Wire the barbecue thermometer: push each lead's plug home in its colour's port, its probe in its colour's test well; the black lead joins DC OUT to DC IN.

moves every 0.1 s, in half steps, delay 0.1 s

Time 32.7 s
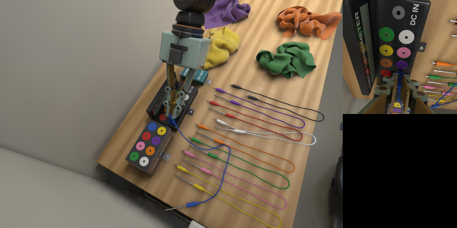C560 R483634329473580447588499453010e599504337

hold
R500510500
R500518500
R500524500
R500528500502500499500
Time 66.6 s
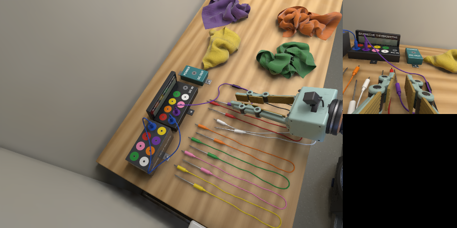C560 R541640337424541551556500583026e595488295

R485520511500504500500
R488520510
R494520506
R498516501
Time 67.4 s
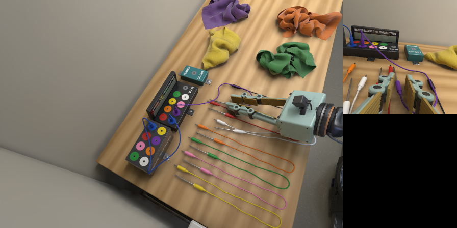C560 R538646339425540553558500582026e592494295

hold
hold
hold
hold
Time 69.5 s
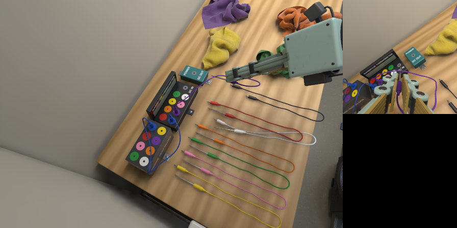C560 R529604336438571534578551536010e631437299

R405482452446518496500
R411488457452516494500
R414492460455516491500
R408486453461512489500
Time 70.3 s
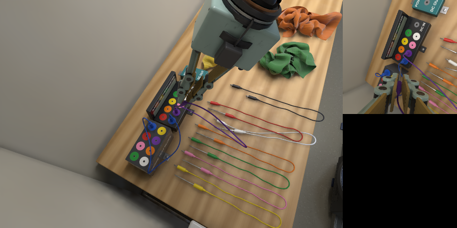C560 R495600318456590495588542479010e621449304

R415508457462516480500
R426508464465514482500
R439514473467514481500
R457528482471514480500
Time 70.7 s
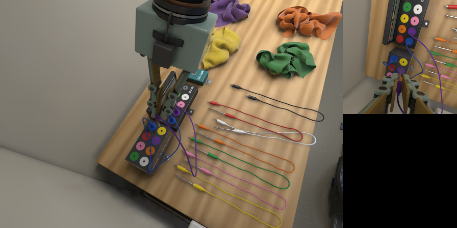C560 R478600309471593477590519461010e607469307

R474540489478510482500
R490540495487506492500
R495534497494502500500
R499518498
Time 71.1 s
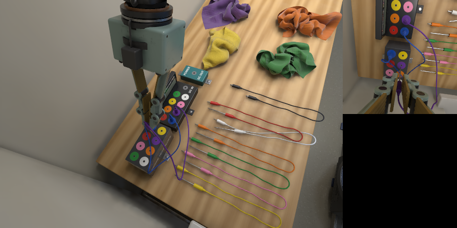C560 R472605307482592466588500453010e597490311

hold
R500502500
hold
hold
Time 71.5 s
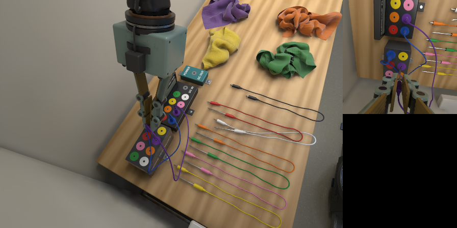C560 R472608307480591465588500452010e597490312

hold
hold
hold
hold
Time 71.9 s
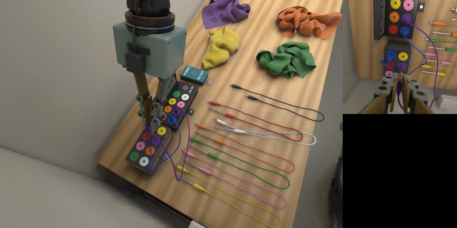C560 R472608307481592465588500453010e597490312

hold
hold
hold
R501502497
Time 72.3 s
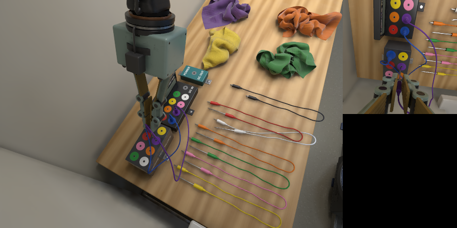C560 R472608307481592465588500453010e597490312

R503504495501500497500
R503506497
R501508497
R500510500
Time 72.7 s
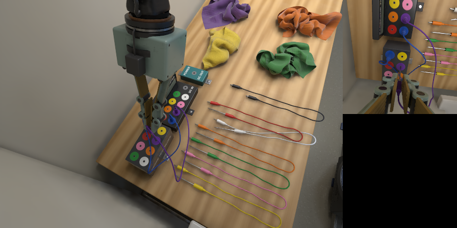C560 R472609306482592465588500452010e596491311

R500510500
R500508500
R500502500
hold
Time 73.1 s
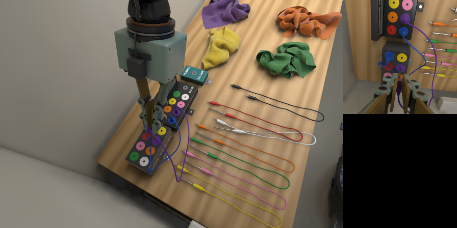C560 R472611306481592465588500453010e596492311

hold
hold
R500516500
R500530500500500500510
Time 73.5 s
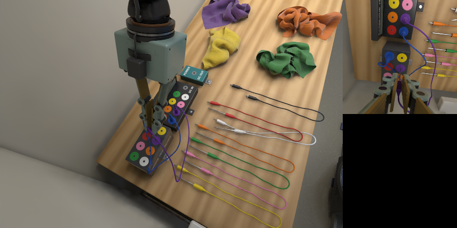C560 R472611306482592465588500453010e596492311

R500528500500500500507
hold
hold
hold
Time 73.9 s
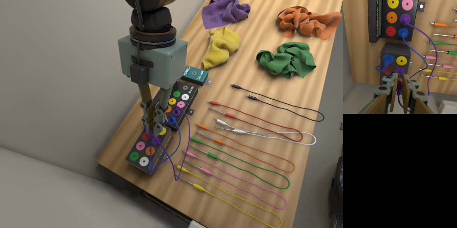C560 R472615306482592465588500453010e595494311

hold
hold
hold
R500496500
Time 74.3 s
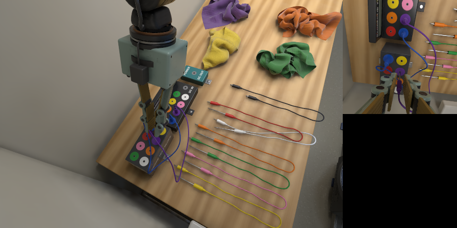C560 R472615306482592465588500453018e595494311

R499482498
R499468498
R499472498
hold
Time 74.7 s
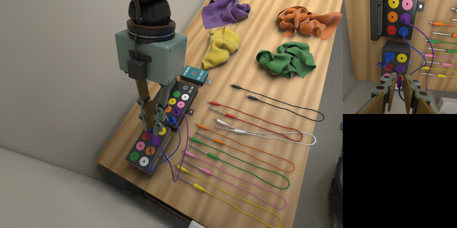C560 R472610306481592465588500452018e596492311

hold
R500500500500500500483
hold
hold
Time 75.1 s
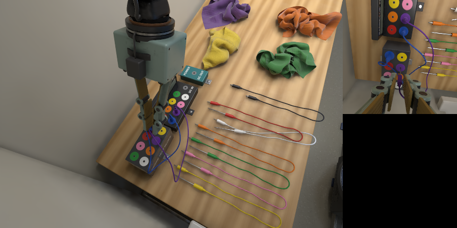C560 R472610306482592466588500452018e596491311

hold
hold
hold
hold
R500508500
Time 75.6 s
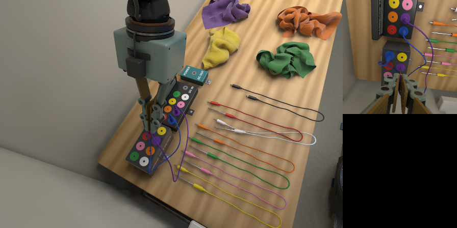C560 R472610306482592466588500452004e596491311

R500518500
R500534500
R500546500
R500552500
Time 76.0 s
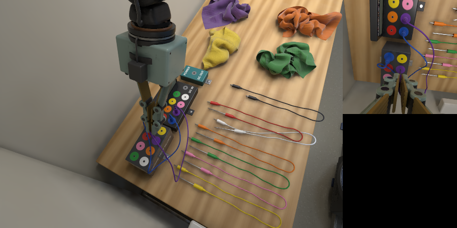C560 R472613306481592465588500453004e595493311

R499556498
R501548497
R501540497
R499532498
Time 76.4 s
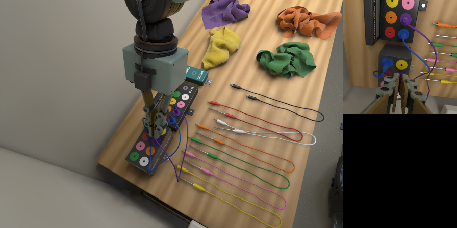C560 R472620306481591464588500453004e594497312

R499534498
hold
R499534498503500497500
hold
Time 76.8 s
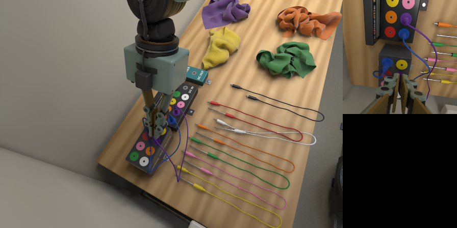C560 R472620306480591464588500453004e594497312

hold
R501518497
R500504500505500496511
R500502500503500497500
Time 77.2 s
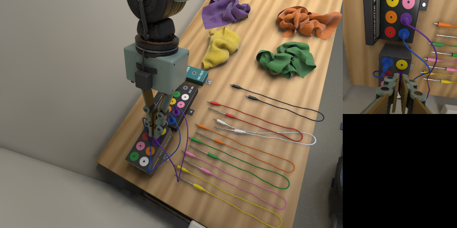C560 R472620306481591464588500453004e594497313

R500500500
hold
hold
R500500500
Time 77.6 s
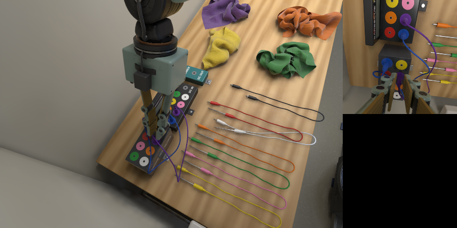C560 R472620306482592465588500453017e594497312

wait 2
R501490504
R505476509
R510444520
R520422523
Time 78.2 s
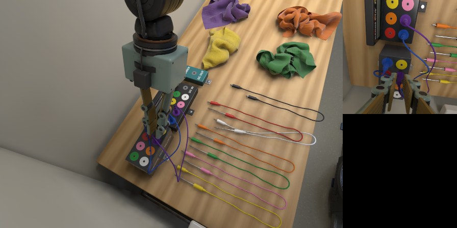C560 R473618307481592465588500453017e595495312

R547430504
R567456481
R559482473
R534494483
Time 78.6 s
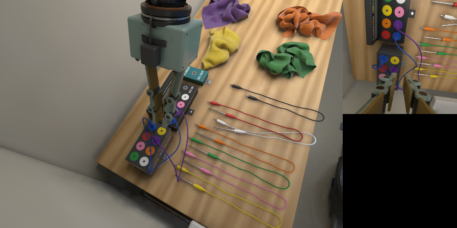C560 R481605308480591465588500452017e602479312

R514504491
hold
hold
hold
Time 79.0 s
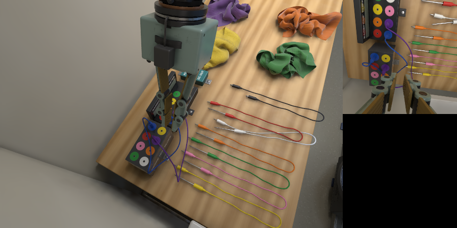C560 R486604305481592465588500452017e605474311

B500499500
B501491500
B501477500
B500462500
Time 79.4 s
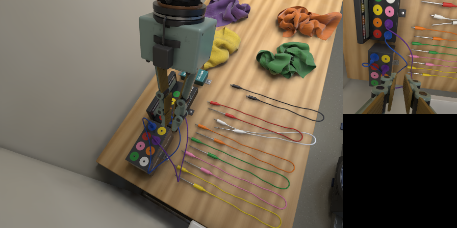C560 R486605306482592465588500453017e605474312

B500453500
B500453500
B500461500
B501475500
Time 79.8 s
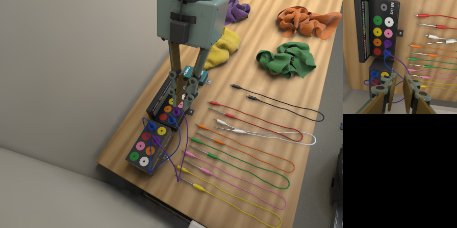C560 R495605322482592465588500453017e613474327

hold
hold
hold
hold
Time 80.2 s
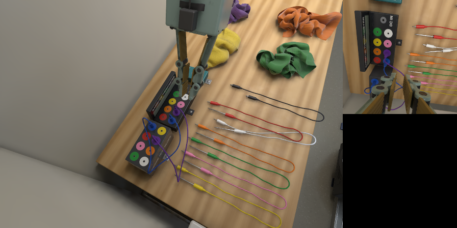C560 R498605328481592464588500453017e616474333

hold
hold
R500500500503498503504
R503500501507494508500
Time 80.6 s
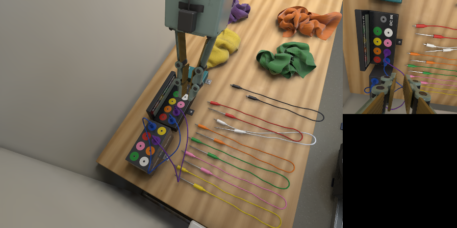C560 R498605328481592465588500453017e616474333

R508496504519486519500
R514496506530478530500
R526492511541472537500
R534494516547470538500
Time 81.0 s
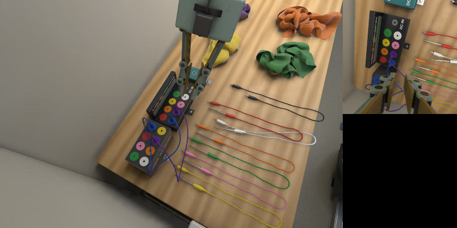C560 R500604329470592476592521466021e621465330

R542492520551468534500
R544492520554468531500
R543494518555470527500
R541496517553472523500
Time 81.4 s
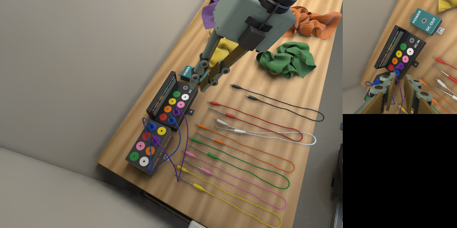C560 R508603333449586498586551500021e632448322

R540498515554472519500
R546502519555470516500
R553504528557472516500
R545500522561472514500
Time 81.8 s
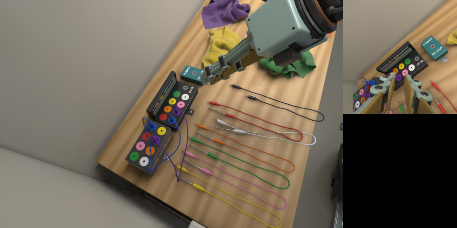C560 R516602336435574517574555539021e637442315

R543504516567472513500
R540516515570474510500
R535534510569476508500
R526554504567478506500
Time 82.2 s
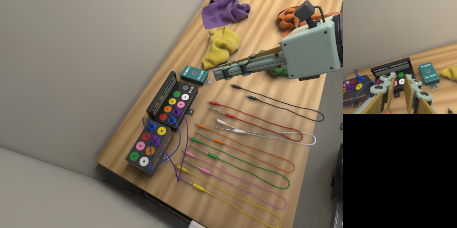C560 R525603340424556532557534575021e634445310

R517576501562480504500
R508598498546484500500
R501612497529492499500
R499616498
